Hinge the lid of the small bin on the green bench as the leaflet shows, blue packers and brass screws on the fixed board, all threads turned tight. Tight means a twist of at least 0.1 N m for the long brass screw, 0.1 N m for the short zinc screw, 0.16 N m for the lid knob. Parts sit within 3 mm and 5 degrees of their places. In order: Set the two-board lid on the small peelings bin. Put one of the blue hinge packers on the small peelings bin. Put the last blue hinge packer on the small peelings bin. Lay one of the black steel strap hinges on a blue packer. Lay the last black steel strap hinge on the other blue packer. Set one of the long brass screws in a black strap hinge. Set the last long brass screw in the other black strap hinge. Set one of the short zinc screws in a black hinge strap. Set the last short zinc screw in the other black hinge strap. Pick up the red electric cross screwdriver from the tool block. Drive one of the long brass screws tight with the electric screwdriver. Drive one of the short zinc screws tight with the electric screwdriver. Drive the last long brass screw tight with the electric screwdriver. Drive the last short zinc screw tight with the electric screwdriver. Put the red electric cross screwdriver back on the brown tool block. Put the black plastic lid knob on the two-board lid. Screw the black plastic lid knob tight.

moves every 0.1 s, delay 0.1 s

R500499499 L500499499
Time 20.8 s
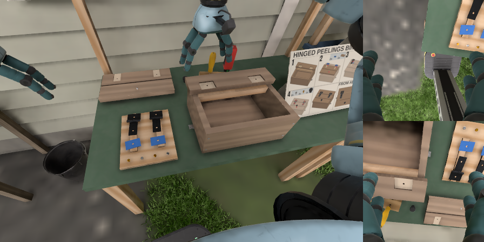C551 R518561359500600500406500467112t519434631i519566631m481566631r481434631e578519312 L407561319500600500594500534112t519566631i519434631m481434631r481566631e389519245 E480551

E490494
E464481
E431463
L501500499 E404449
R501500499 E394443
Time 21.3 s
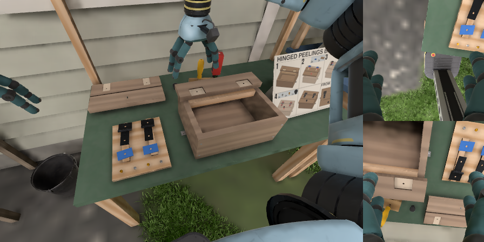C548 R504562359500600500410500456112t519434631i519566631m481566631r481434631e568520319 L398562307500600500590500544112t519566631i519434631m481434631r481566631e389520232 E474548

E405449
E435466
hold
hold
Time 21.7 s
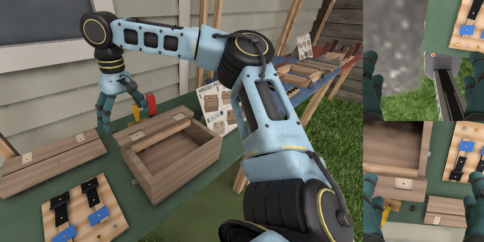C536 R454567348500600500434500425112t519434631i519566631m481566631r481434631e529524337 L376566259500600500566500575112t519566631i519434631m481434631r481566631e397525186 E451535

hold
hold
hold
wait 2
B505500497
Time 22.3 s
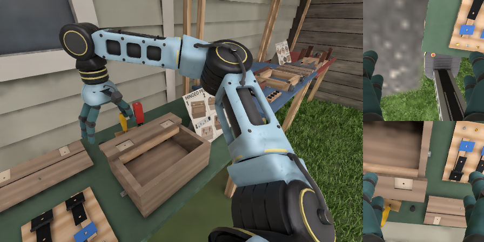C534 R448567346500600500438500422112t519434631i519566631m481566631r481434631e524525338 L375567253500600500562500578112t519566631i519434631m481434631r481566631e399525181 E448534

B515499491
R500500500 L500500500 B526498484
B536498478
B544497474
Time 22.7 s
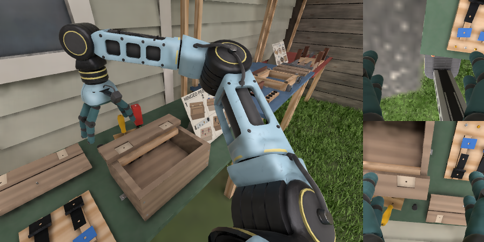C534 R448567346500600500438500422112t519434631i519566631m481566631r481434631e522525339 L374566254500600500562500578112t519566631i519434631m481434631r481566631e398525183 E448534

B550497471
B551496470
B550496470
B545496473
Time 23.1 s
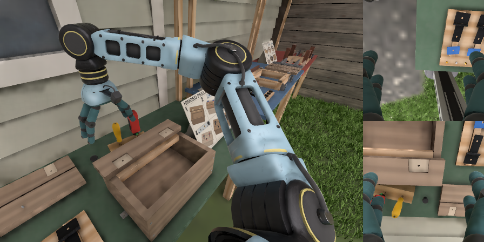C534 R448567346500600500438500422112t519434631i519566631m481566631r481434631e524525338 L375567253500600500562500578112t519566631i519434631m481434631r481566631e400525181 E448534

B539498477
B529499482
B518499489
B507499496
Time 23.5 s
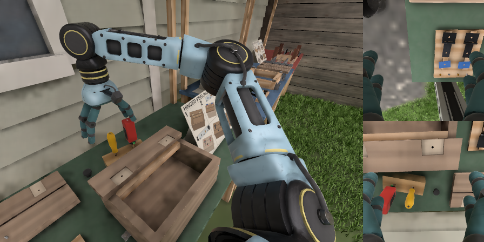C534 R449567345500600500438500422112t519434631i519566631m481566631r481434631e525524337 L376567253500600500562500578112t519566631i519434631m481434631r481566631e400525180 E448534

B502500499
B501500499
B502500498
B503500498
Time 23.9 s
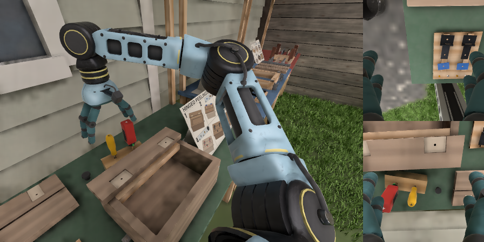C534 R449566345500600500438500422112t519434631i519566631m481566631r481434631e524525338 L375566253500600500562500578112t519566631i519434631m481434631r481566631e399525181 E448534

B505500498
B506500497
B506500496
B507499496
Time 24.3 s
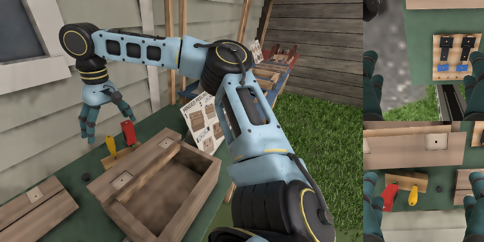C534 R449567346500600500438500422112t519434631i519566631m481566631r481434631e524525338 L375567253500600500562500578112t519566631i519434631m481434631r481566631e400525181 E448534

B508499495
B509500495
B509500494
B510499494
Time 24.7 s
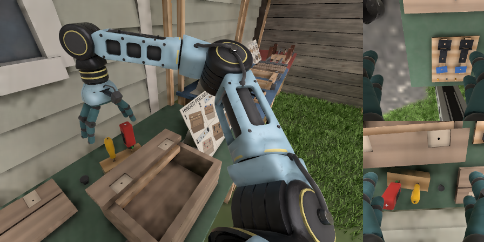C534 R448567346500600500438500422112t519434631i519566631m481566631r481434631e524525338 L375567253500600500562500578112t519566631i519434631m481434631r481566631e399525181 E448534

B510499494
B511500494
B511500494
B511499493
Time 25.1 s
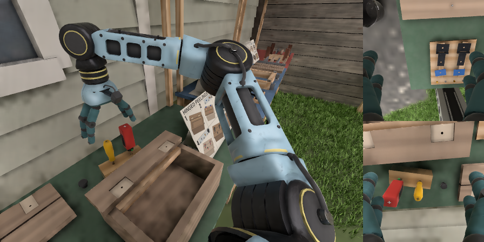C534 R449567346500600500438500422112t519434631i519566631m481566631r481434631e524525338 L375567253500600500562500578112t519566631i519434631m481434631r481566631e399525181 E448534

B511499493
B511499493
B512500493
B511500493
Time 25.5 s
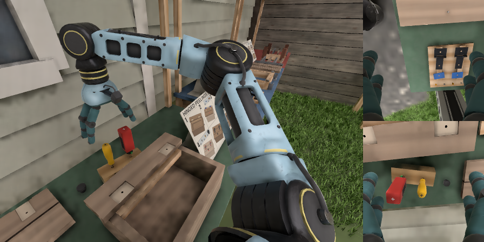C534 R449567346500600500438500422112t519434631i519566631m481566631r481434631e524525338 L375567253500600500562500578112t519566631i519434631m481434631r481566631e399525182 E448534

B511500494
B511499494
B511499494
B510499494
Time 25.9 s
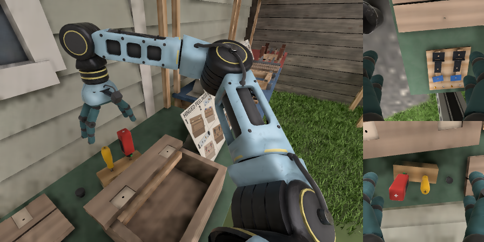C534 R449567346500600500438500422112t519434631i519566631m481566631r481434631e524525338 L375567253500600500562500578112t519566631i519434631m481434631r481566631e400525181 E448534

B509500494
B509500494
B508500495
B508499496
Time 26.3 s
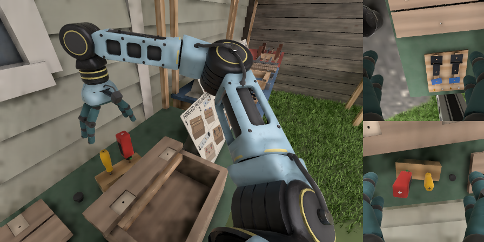C534 R449567345500600500438500422112t519434631i519566631m481566631r481434631e524525338 L375567253500600500562500578112t519566631i519434631m481434631r481566631e399525181 E448534

B507499496
B506500496
B505500497
B504500498
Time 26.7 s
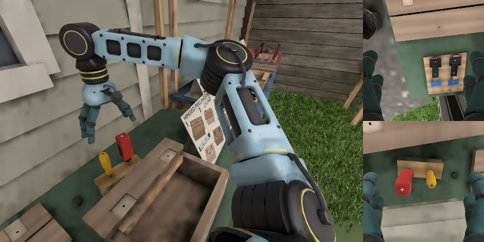C534 R449567345500600500438500422112t519434631i519566631m481566631r481434631e524525337 L375567253500600500562500578112t519566631i519434631m481434631r481566631e400525181 E448534

B503500498
hold
hold
hold
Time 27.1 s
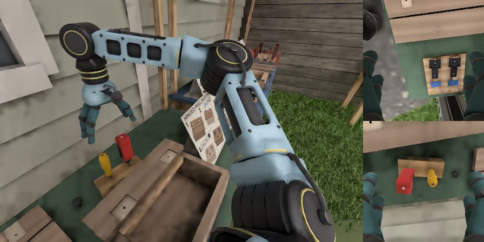C534 R449567345500600500438500422112t519434631i519566631m481566631r481434631e524525338 L375567253500600500562500578112t519566631i519434631m481434631r481566631e400525181 E448534

hold
hold
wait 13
E503500
E519504
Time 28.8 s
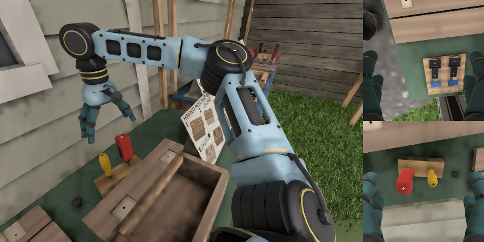C534 R449567346500600500438500422112t519434631i519566631m481566631r481434631e524525338 L375567253500600500562500578112t519566631i519434631m481434631r481566631e399525181 E448534

E548512
E583521
E615529
E637534
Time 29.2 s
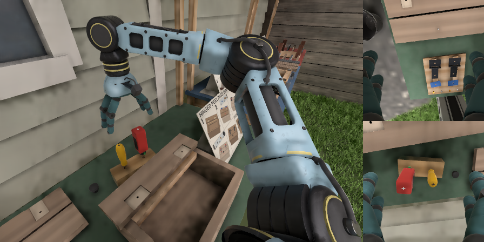C536 R466566352500600500427500432112t519434631i519566631m481566631r481434631e540524333 L380566272500600500573500568112t519566631i519434631m481434631r481566631e393524197 E457536

E646537
E641535
E621531
E590523
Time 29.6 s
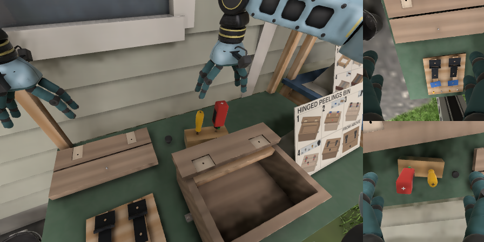C545 R539563352500600500401500483112t519434631i519566631m481566631r481434631e590521296 L422563332500600500598500517112t519566631i519434631m481434631r481566631e393521262 E490544

hold
hold
hold
hold
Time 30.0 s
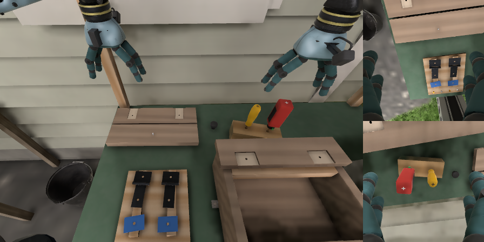C549 R573562336500600500401500513112t519434631i519566631m481566631r481434631e606520267 L456562351500600500599500487112t519566631i519434631m481434631r481566631e407520294 E507549

hold
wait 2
R490506503500499502500t500508500i500492500m500492500r500508500 L493506501500499496500t500492500i500508500m500508500r500492500
R479513508500499504500t500506501i500496501m500496501r500504501 L485514503500499493500t500488500i500512500m500512500r500488500
R464523514501498507500t500511503i500483504m500483504r500517504 L475523506499498488500t500488500i500512500m500512500r500488500
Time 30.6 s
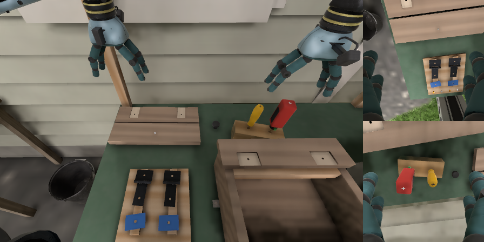C549 R573563336499600500401499514108t519438632i519562632m481562632r481437632e605520268 L457562352501600500599499486108t519562631i519437631m481437631r481563631e406521294 E508549

R452529519501497509500t500504499i500497499m500497499r500503499 L467530508499497484500t500489500i500511500m500511500r500489500
R445534521501497510500t500502499e480512527 L462535509499497481500t500489500i500511500m500511500r500489500
R442536523501497511500i500503497m500503497r500497497e476514529 L459538510499497480500t500489500i500511500m500511500r500489500
R441537523501497511500t500502499i500499499m500499499r500502499e474516529 L458539510499497479500t500489500i500511500m500511500r500489500
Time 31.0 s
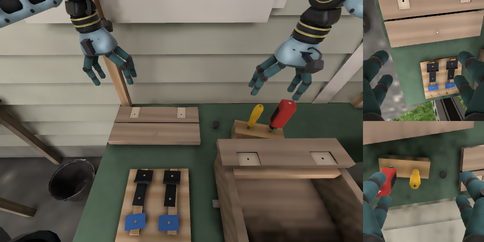C549 R562570341492600500401492511096t519444632i519556632m481556632r481444632e602522273 L449570354515599499598485489084t519549631i519449631m481449631r481551631e399527291 E508549

R442538523502497512500t500508501i500488502m500488502r500512502e473520530 L458540510499496479500t500489500i500511500m500511500r500489500
R442538523502496512500t500502500i500497500m500497500r500503500e471522529 L458540510499496479500t500499500i500506500m500506500r500494500
R442538523502496512500t500507501i500488501m500488501r500512501e469524528 L458540510499496479500t500494499i500510499m500510499r500490499
R442538523502496512500t500497499i500503499m500503499r500496499 L458540510499496479500t500496500i500504500m500504500r500496500
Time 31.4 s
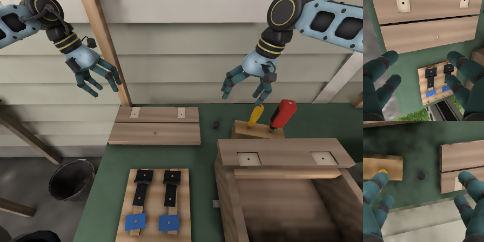C549 R544581348481598500402481508086t519449632i519551632m481551632r481449632e594527282 L437582358536593498593464492060t519537631i519461631m481461631r481539631e391537287 E508549

R441537523502497512500r500496499 L459540510499496479500t500498500
R441538524502497512500i500506499m500506499 L460541510499496480500t500489498i500516497m500516497r500484497
R443538523502497512500 L463541509499496482500t500499500i500501500m500501500r500499500
R450542520502497511500 L470542507499497485500
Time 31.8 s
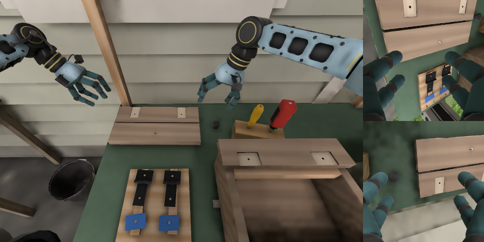C549 R524594357468595500405468504091t519446631i519553631m481553631r481447631e580538292 L424595362558581498581442497043t519531630i519471631m481471631r481529631e389546286 E508549

R459545516502498509500e462533514 L477542505500498489500
R474545510 L487539502500499493500
R486539505 L494533500
R495527501 L498522498
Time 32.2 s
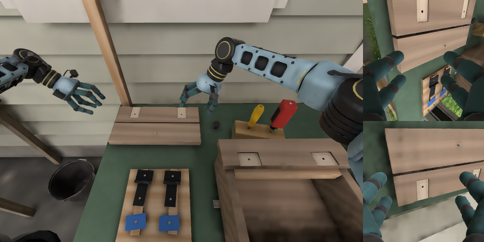C549 R513605361461592499408461501092t519446631i519554631m481554631r481446631e572546295 L418606363567574499574432499050t519533631i519467631m481467631r481533631e391552289 E508549

L500512498
hold
hold
hold
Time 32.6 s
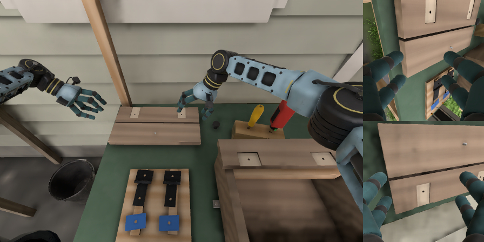C549 R511612362460592500408460501092t519446631i519554631m481554631r481446631e570549295 L417612363568573499573432499050t519533631i519467631m481467631r481533631e392554290 E508549

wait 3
R501499498 L502498498
R502499497 L502498497
hold
L502498497
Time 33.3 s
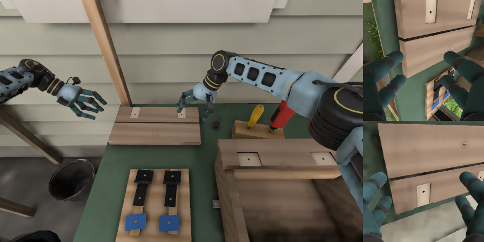C549 R511612362460592500408460501092t519446631i519554631m481554631r481446631e571549295 L417612363568573499573432499050t519533631i519467631m481467631r481533631e392554290 E508549

hold
R501499498
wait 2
R501501498 L501500499
R501506498e498509500 L501506499e502506502
R501515498e498517501 L501515499e502515502
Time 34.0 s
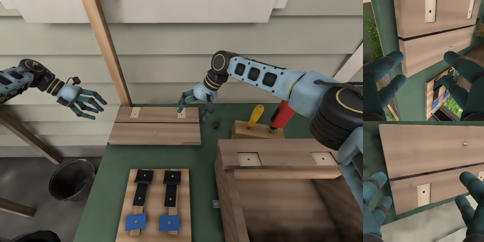C549 R511612362460592500408460501092t519446631i519554631m481554631r481446631e571549295 L417612363568573499573432499050t519533631i519467631m481467631r481533631e391554289 E508549

R501524499e498527500 L501524498e501524502
R501528499e497531500 L501528499e501530501
R501527499e497530501 L501526499e502528501
R501520498e498523501 L501519499e502522501
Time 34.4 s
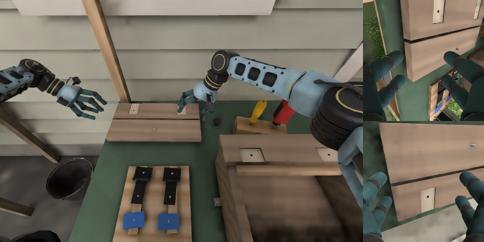C549 R511612362460592500408460501092t519446631i519554631m481554631r481446631e571548295 L417612363568573499573432499050t519533631i519467631m481467631r481533631e391552290 E508549

Re498515501
L501504498
hold
hold
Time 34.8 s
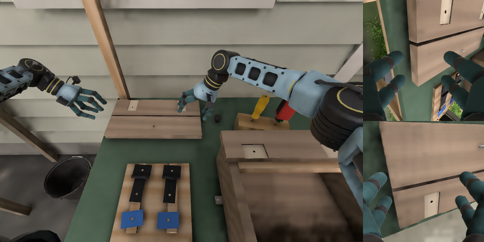C549 R511612362460592500408460501092t519446631i519554631m481554631r481446631e571549295 L417612363568573499573432499050t519533631i519467631m481467631r481533631e391553290 E508549

hold
hold
R501511500 L501505499
R501524501500500501500 L500510499
R501536502 L500516500501499500500
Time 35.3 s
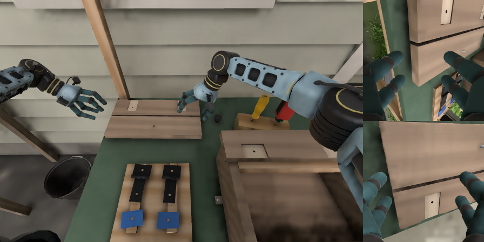C549 R511613362460592500408460501092t519446631i519554631m481554631r481446631e571550295 L417612363568573499573432499050t519533631i519467631m481467631r481533631e392553290 E508549

R500541502t500507500i500494500m500494500r500506500 L500519500
R499535501500500504500t500513500i500488500m500488500r500512500 L500521500
R497526500501500508500t500513500r500512500e494519500 L499521499
R492515499501500514500t500499500i500489500m500489500r500499500 L500520499
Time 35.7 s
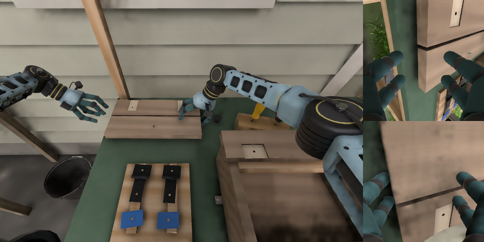C549 R511625363457590500410457501077t519453631i519545631m481545631r481452631e568558295 L417619364568573500573432499050t519533631i519467631m481467631r481533631e393557291 E508549

R485508498501500520500i500489500m500489500 L499520500
R482502499501500524500t500510500i500488499m500489499r500514500 L499518500
R480505498500500525500t500524499i500477496m500477496r500532497 L499517501
R481507499500500521500t500534497i500468491m500468491r500547493 L500513502
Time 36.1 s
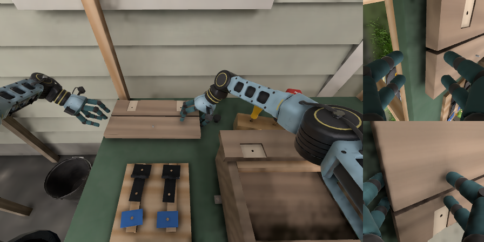C549 R508626364443582501418443500068t519450630i519534631m481535631r481450630e569561296 L416624364568573500573432499050t519533631i519467631m481467631r481533631e394559294 E508549

Ri500474493m500473493 L498508501
R492500498500500507500t500524495i500475491m500475491r500534491
Rt500514498i500485497m500485497r500520496
Rt500508499i500492499m500492499r500512498
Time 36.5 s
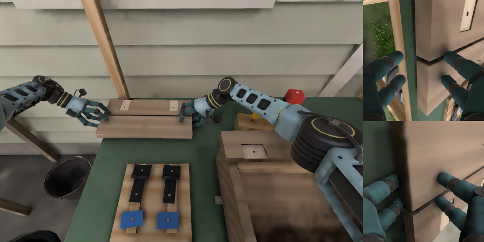C549 R505627363431572501428431501038t519470630i519524629m481524629r481470630e570567293 L416627364568573500573432499050t519533631i519467631m481467631r481533631e396561294 E508549

Rt500504500i500496500m500496500r500507499
Rt500501501i500501501m500501501r500503500 L502499499
Rt500500501i500503501m500502501r500501500 L506499499
R499498497i500504501m500504501r500501500 L512498499
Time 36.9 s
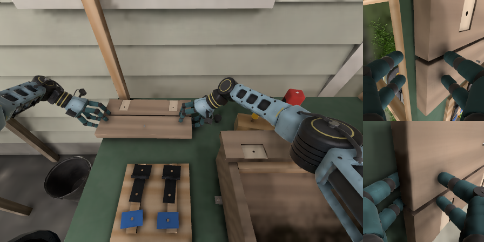C549 R505627363431572501428431501041t519469631i519526630m481526630r481469631e570568294 L416627364568573500573432499050t519533631i519467631m481467631r481533631e396561294 E508549

R500497497500499497500t500500499i500504501m500504501r500500499 L516498500
R501497498t500499500i500504501m500504501r500499500 L517497500
L513498499
Rm500503500r500499500
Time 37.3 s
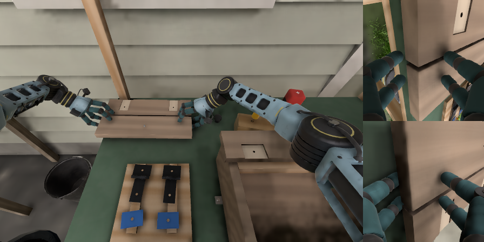C549 R505627363432573500427432500047t519467631i519530631m481530631r481467631e570567294 L420627364568573500573432499050t519533631i519467631m481467631r481533631e396560293 E508549

Ri500502500 L504498498
Rt500502500i500499500m500499500r500503500 Lt500495500i500505500m500505500r500495500
Rt500510498i500487497m500486497r500514497
Rt500519495i500474492m500473492r500527493 Lt500495500i500501500m500501500r500495500
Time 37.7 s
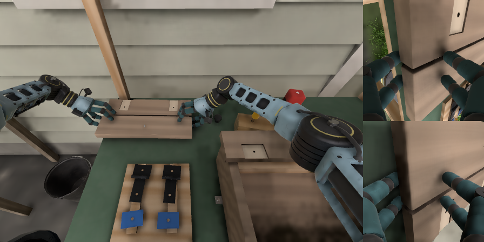C549 R505627363433574500426433500048t519467631i519531631m481531631r481466631e570567294 L422627364568573500573432499048t519531631i519468631m481467631r481532631e395560293 E508549

Rt500524492i500467487m500467487r500535487 Lt500495500i500499500m500499500r500495500
Rt500522493i500472489m500472489 Lt500495500r500495500
Ri500474490 Lt500495500r500495500
Rm500474490r500532488 Lt500501500r500495500
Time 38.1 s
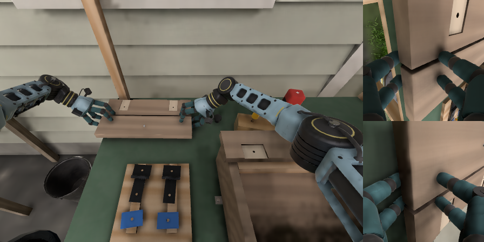C549 R505627363431572500428431500037t519471630i519524629m481524629r481471630e570567293 L422626364568573500573432499044t519526631i519466631m481466631r481527631e395560293 E508549

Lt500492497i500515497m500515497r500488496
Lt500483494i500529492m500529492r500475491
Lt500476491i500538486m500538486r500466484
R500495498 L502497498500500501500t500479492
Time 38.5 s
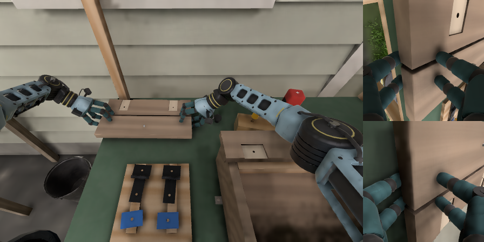C549 R505627363430572500428430500037t519471630i519524629m481524629r481471630e570568293 L421627364569573500573431499037t519522630i519469631m481469631r481523630e395560293 E508549

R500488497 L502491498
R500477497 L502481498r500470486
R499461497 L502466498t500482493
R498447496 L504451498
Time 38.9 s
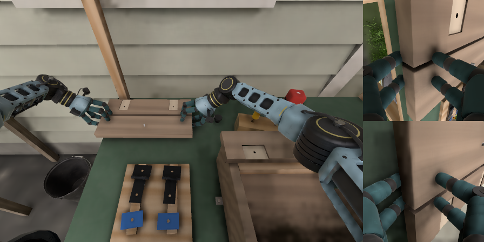C550 R506624363430572500428430501034t519470630i519520628m481520628r481470631e572567292 L420625363570572500572430500026t519513626i519471631m481471631r481513626e395560291 E508549

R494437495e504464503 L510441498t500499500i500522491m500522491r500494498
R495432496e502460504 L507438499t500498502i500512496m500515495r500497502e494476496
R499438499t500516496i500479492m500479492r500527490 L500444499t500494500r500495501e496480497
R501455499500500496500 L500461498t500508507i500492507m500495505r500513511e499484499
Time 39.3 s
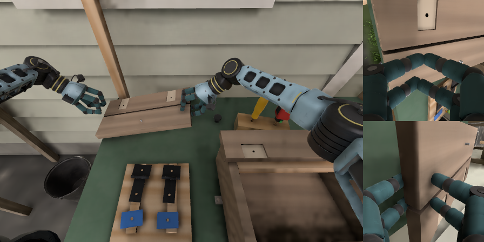C549 R504607363430572500428430500025t519476629i519517627m481517627r481477630e576558294 L422608365568573500573432500000t519506625i519494624m481489627r481499621e391553289 E508549

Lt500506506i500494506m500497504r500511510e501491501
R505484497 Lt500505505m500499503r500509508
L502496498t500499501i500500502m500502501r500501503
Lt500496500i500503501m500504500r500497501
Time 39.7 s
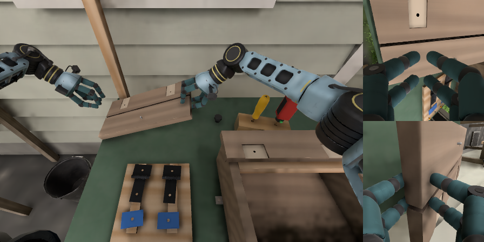C549 R504599363432573500427432500023t519476630i519515627m481515627r481477630e577552294 L422601364568573500573432500007t519511631i519488630m481486631r481508631e390549288 E508549

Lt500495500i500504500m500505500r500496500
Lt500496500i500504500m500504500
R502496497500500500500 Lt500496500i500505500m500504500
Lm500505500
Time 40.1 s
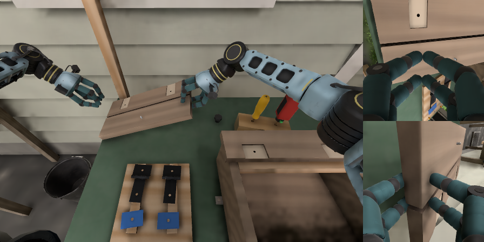C549 R505598362432573500427432500023t519476630i519515627m481515627r481476630e577552294 L422601364568573500573432500000t519506631i519491631m481491631r481505631e391548288 E508549

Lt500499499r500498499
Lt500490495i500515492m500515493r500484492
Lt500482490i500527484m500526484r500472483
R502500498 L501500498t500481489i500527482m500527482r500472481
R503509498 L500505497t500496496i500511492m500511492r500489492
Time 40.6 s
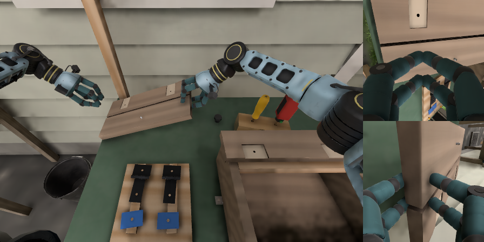C549 R504598362432573499427432501022t519476630i519514627m481514627r481476630e577552294 L422601364568573500573432500000t519504630i519494631m481494631r481504631e391548288 E508549

R505519498 L499510497t500516500i500486499m500486499r500515499
R505528498501500499500 L498515497t500529501i500472500m500472500r500528500
R504534498 L497517498t500526502i500471502m500472502r500530502
R503538498 L496518498t500518501i500480501m500480501r500522501
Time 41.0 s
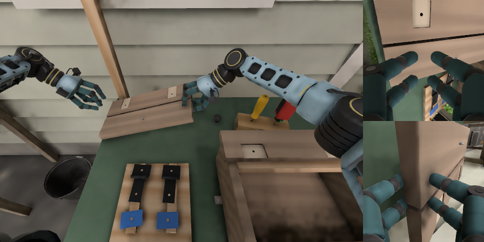C549 R505604363431572500428431501023t519475630i519514627m481514627r481475631e577555294 L421604364568573500573432499027t519523631i519479631m481479631r481519631e390549289 E508549

R503538498t500516494i500484493m500484493r500527488 L496518498m500491500
R503539498501501497500 L497518498r500504500
R503537498i500486495m500486495e489516501 L497518498i500499500m500499500r500501500
R502533498e488512501 L497518498
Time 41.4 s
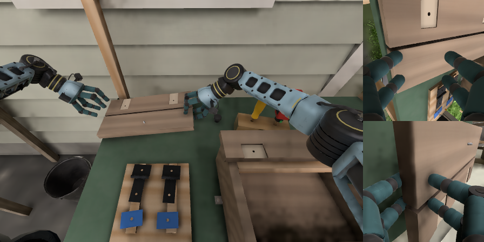C549 R507616363428570501430428500026t519471631i519513624m481513625r481471632e576563293 L420610364568573500573432500053t519534631i519466631m481465631r481534631e391552290 E508549

R501528498i500488497m500488496r500531487e487507502 L497518498m500501500
R499522498e486505503 L496518498t500499500i500501500r500499500
R499517498e487502503 L497516498
R498511498e488500503
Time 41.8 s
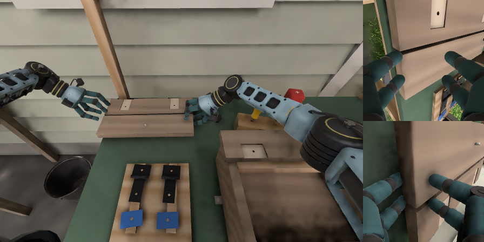C549 R507623363428569501431428500028t519471631i519514624m481514625r481471632e575566293 L419615364568573500573432500052t519534631i519466631m481466631r481534631e392554290 E508549

Re490497503 L499505498
R498503497
hold
hold
